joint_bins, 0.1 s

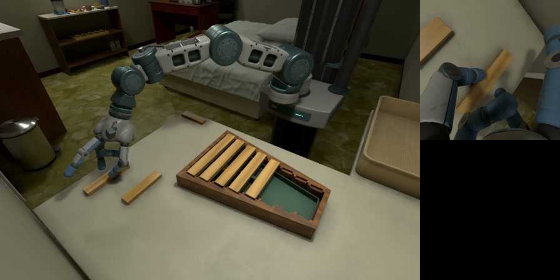R joints -11 43 63 45 -24 42 75, 823 -216 39, 53 3 -85, 7 -100 1, 29, tips 0 -24 157, 107 0 151, 0 24 158, 23 0 98. Torso joints 499. Base. Camera 973 308 507, -59 -51 -63, -64 76 -1

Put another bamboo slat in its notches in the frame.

128 128 128 128 128 128 128 46 128 128 128 128 128 128 128 128 128 128 128 128 128 128 128 128
